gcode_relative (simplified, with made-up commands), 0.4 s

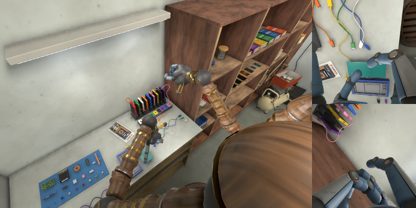R 745 -175 428, 90 0 -43, 43 0 90, 0, tips 0 33 117, 23 0 178, 1 -8 152, -23 0 178. L 565 128 107, 13 -6 -99, -76 -65 -6, 25, tips 0 22 163, 146 0 158, 0 -22 162, -142 0 161. Base. Camera 138 368 1020, 55 -38 -74, -59 -80 -3

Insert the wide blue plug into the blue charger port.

T1 G91 G1 X4.0 Y-31.5 Z36.9
T2 G91 G1 X-7.3 Y-21.5 Z-40.0 A3.2 B6.4 C0.3 S24.6
T2 M100 (ring) 1.0 0.0 0.9
